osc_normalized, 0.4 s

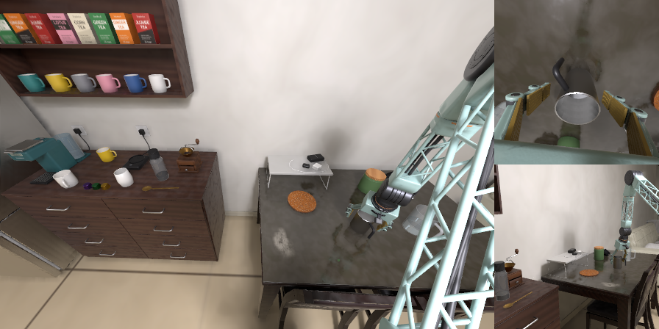R 620 -410 65, 27 -18 -95, 57 82 0, 135. Base. Camera 67 213 859, 80 2 -61, 3 -100 0

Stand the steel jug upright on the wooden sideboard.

[0.002, 0.001, -0.001, -0.002, 0.005, -0.001, 0.12, 0.000, 0.000, 0.000]
